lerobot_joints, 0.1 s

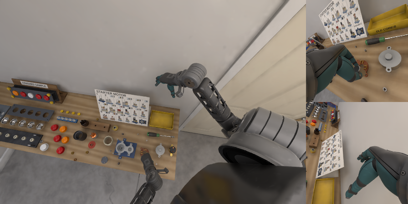R joints -18 23 21 143 30 -91 6, 374 -344 469, 0 0 -100, 100 0 0, 96, tips 15 -12 123, 21 106 124, 4 106 125, -13 107 122. L joints 11 21 -91 88 -30 -58 86, 221 -22 90, 1 0 -100, -94 34 -1, 9, tips 15 -31 124, 15 -65 125, 7 -45 63, -10 -43 55. Torso joints 744. Base. Camera 200 -46 1027, 28 -32 -90, -75 -66 0
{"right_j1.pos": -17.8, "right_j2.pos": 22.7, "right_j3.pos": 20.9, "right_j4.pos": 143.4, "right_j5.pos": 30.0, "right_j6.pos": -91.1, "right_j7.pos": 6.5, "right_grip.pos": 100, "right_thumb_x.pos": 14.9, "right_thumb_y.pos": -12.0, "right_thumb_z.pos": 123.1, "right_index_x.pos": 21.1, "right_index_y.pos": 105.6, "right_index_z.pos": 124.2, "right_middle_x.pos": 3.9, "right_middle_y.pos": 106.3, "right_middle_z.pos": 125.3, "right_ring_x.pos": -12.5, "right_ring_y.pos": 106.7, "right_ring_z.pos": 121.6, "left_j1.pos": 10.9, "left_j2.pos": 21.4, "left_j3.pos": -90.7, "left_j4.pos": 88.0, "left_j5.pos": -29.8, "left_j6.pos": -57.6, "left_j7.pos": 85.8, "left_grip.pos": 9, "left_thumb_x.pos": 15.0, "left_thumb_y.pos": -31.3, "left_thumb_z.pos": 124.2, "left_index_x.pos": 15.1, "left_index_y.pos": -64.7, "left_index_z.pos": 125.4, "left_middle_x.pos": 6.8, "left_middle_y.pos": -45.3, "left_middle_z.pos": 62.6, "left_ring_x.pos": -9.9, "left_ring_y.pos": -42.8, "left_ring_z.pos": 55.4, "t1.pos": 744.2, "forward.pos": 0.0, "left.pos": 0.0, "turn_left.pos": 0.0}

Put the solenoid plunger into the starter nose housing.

{"right_j1.pos": -17.8, "right_j2.pos": 22.6, "right_j3.pos": 20.9, "right_j4.pos": 143.4, "right_j5.pos": 29.9, "right_j6.pos": -91.1, "right_j7.pos": 6.5, "right_grip.pos": 100, "right_thumb_x.pos": 14.9, "right_thumb_y.pos": -12.0, "right_thumb_z.pos": 123.1, "right_index_x.pos": 21.1, "right_index_y.pos": 105.6, "right_index_z.pos": 124.3, "right_middle_x.pos": 3.9, "right_middle_y.pos": 106.3, "right_middle_z.pos": 125.3, "right_ring_x.pos": -12.6, "right_ring_y.pos": 106.7, "right_ring_z.pos": 121.6, "left_j1.pos": 15.3, "left_j2.pos": 23.6, "left_j3.pos": -88.9, "left_j4.pos": 89.0, "left_j5.pos": -24.8, "left_j6.pos": -54.9, "left_j7.pos": 83.0, "left_grip.pos": 0, "left_thumb_x.pos": 16.8, "left_thumb_y.pos": -45.5, "left_thumb_z.pos": 119.7, "left_index_x.pos": 17.2, "left_index_y.pos": -50.7, "left_index_z.pos": 121.4, "left_middle_x.pos": 6.8, "left_middle_y.pos": -45.4, "left_middle_z.pos": 62.4, "left_ring_x.pos": -9.8, "left_ring_y.pos": -42.9, "left_ring_z.pos": 55.2, "t1.pos": 744.7, "forward.pos": -0.1, "left.pos": -0.1, "turn_left.pos": 0.0}
